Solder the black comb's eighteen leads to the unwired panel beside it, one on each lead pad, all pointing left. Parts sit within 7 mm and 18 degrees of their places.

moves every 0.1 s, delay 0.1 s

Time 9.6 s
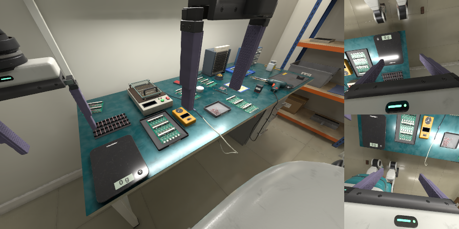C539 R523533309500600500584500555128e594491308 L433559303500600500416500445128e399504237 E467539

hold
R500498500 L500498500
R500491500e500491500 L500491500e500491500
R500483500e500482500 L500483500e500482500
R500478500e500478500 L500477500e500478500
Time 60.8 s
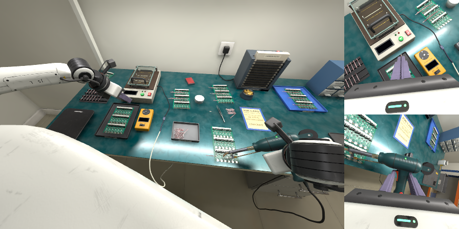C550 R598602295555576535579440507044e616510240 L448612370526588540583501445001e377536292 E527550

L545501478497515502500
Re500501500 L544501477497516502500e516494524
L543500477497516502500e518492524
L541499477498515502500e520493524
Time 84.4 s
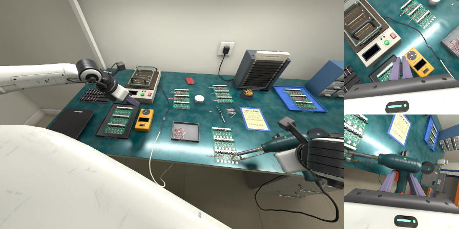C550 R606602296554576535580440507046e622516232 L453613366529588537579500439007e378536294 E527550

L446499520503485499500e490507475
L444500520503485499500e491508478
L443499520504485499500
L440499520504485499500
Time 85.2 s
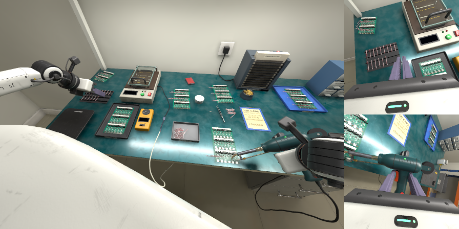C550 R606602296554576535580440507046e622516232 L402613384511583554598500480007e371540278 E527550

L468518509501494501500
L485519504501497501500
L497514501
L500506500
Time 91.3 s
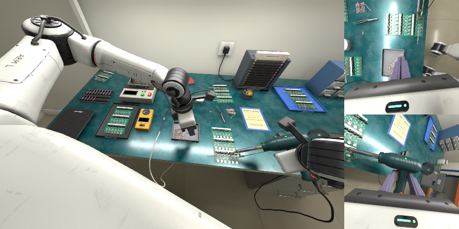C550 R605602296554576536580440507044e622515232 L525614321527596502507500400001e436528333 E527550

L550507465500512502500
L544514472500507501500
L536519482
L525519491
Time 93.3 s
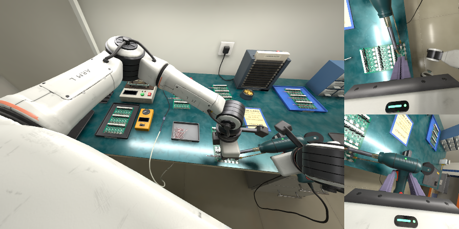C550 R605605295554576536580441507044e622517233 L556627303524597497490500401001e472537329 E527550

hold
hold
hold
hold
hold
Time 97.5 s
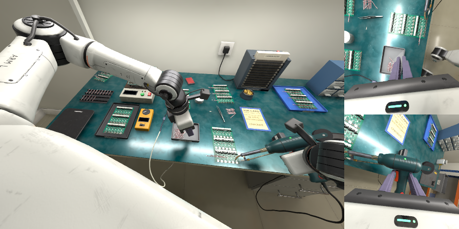C550 R609602295554576536579440508046e625517227 L518613325531595507523500403007e426528331 E527550

L455500531501485497500
L456500531502485498500
L457501530502485498500
L457500530502485498500
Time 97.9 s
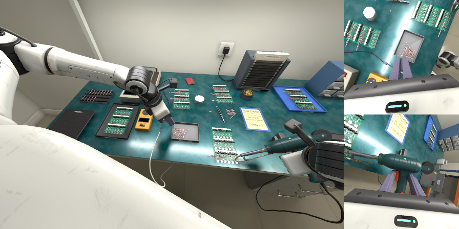C550 R609603295554576536579440508046e625518228 L498613338533593516544500410007e404531321 E527550

L457499530502485498500
L457499531502485498500
L457500531502485498500
L457500530503484498500
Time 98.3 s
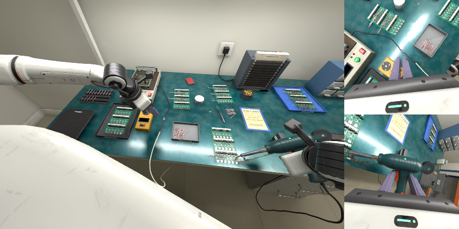C550 R609602295554576536579440508046e625518228 L479613352532591526564500423007e389534309 E527550

L456499530503484498500
L456499530503485498500
L455500531503485498500
L454500531503485498500
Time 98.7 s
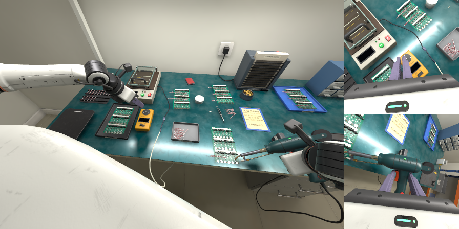C550 R609602295554576536579440508046e625518228 L460613365528589537580500440007e381536298 E527550

L454499531503485499500
L453499532503485499500e494504490
L451499533504484499500e497504492
L449500534504484499500e498502495
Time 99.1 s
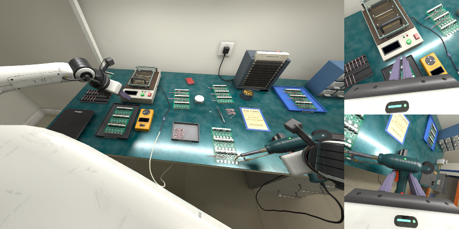C550 R609602295554576536579440508046e625518228 L439612379521586546592499460007e377536292 E527550

L447500535504485499500e501500499
R500499500 L445502536504485500500
L450506533503487500500
L458512527502491500500
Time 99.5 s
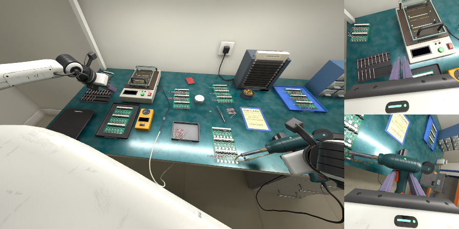C550 R609602295554576536579440508046e625517228 L416612394510583554598499482007e377536292 E527550

L472517518502494501500
L488519508
L498515502
L500508499
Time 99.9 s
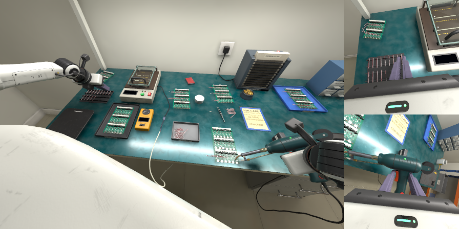C550 R609602295554576536579440508046e625517227 L403619402505582557600500492007e380536297 E527550

hold
hold
hold
hold
R499499500500500499504 L500504504
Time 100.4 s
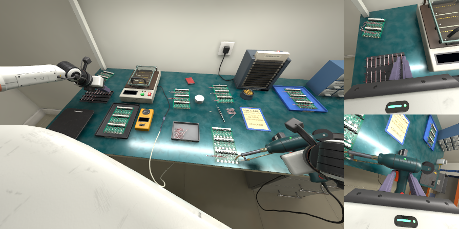C550 R609602295554576536579440508046e625517227 L403621402504582557600500492007e380537297 E527550

L500509507500501499500
R500500500500500500500 L500511507
L501509506
L501505504
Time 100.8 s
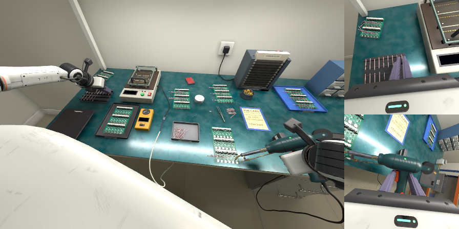C550 R609602295555576536579439508046e624517228 L403624404506582557600499491007e382537300 E527550

R500499500500500500504
hold
hold
L499500500500500500497
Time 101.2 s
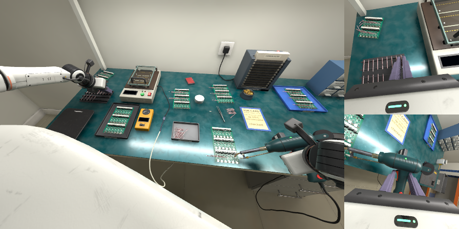C550 R609602295554576535579439508044e625517228 L403626405505582557600500491007e383537301 E527550

hold
L500500500
hold
hold
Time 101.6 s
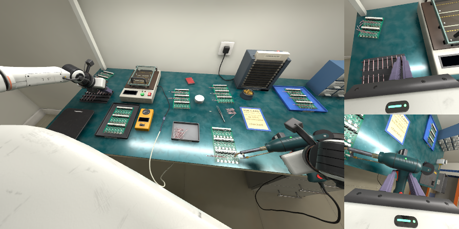C550 R609602295554576535579439508044e625517228 L403626405505582557600500491002e383537301 E527550

hold
L500499499500500500497
L500496497
L499493495
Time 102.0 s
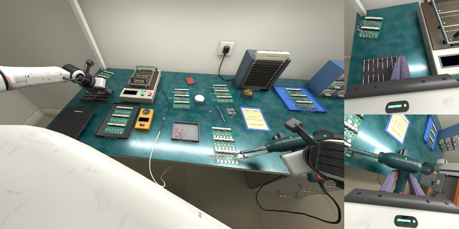C550 R609602295554576535579439508044e625517228 L403625405505582557600500491001e383537301 E527550

L499492494500500500504
L499492495
L500495497
hold
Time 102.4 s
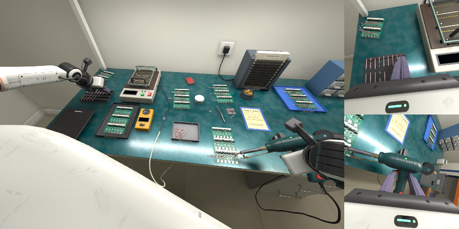C550 R609602295554576535579439508044e625517228 L403622403505582557600500491001e380537298 E527550

hold
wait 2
L501491500
L503482498500501500500
L516479489499505500500
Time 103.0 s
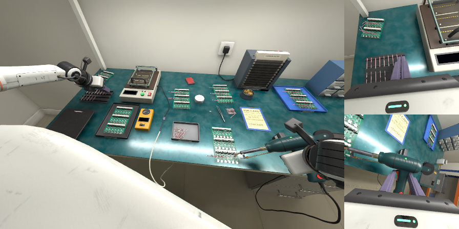C550 R609602295554576535579439508044e625517228 L403620403505582557600500491001e380537297 E527550

L531481480498509501500
L543487472497512501500
L551494466496514501500
L553499465496515501500
